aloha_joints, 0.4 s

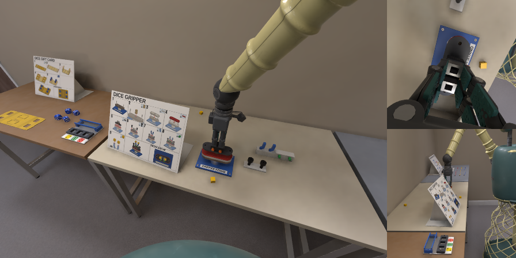R joints 153 2 22 120 -20 -36 138, 603 -59 147, 1 0 -100, -98 22 -1, 24. Torso joints 599. Base. Camera 135 7 606, 76 7 -65, 9 -100 0
[2.669, 0.037, 0.381, 2.101, -0.346, -0.631, 2.403, 0.21, 0.599, 0.000, 0.000, 0.000]

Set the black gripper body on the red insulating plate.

[2.656, 0.028, 0.374, 2.104, -0.347, -0.611, 2.402, 0.14, 0.599, 0.000, 0.000, 0.000]
